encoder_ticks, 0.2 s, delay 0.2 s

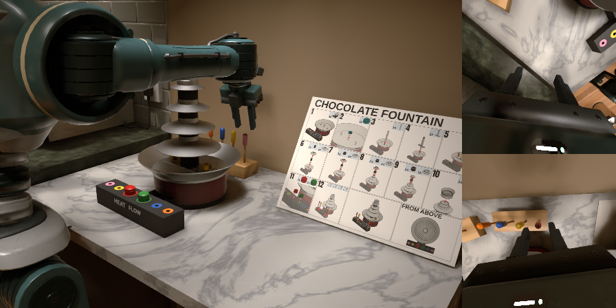R joints 87 10 -93 52 -99 71 34, 651 -65 161, 28 5 -96, 19 -98 1, 38. L joints 121 64 -123 116 -79 75 -13, 408 280 212, 4 -8 -100, -87 -50 1, 64. Torso joints 506. Base. Camera -318 -813 487, 73 60 -32, 64 -77 1
3040,2161,987,2643,918,2861,2430,38,3424,2775,644,3366,1152,2903,1901,64,506,0,0,2048

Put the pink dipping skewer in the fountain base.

2997,2129,976,2584,904,2817,2412,24,3424,2775,644,3366,1152,2903,1901,64,506,0,0,2048
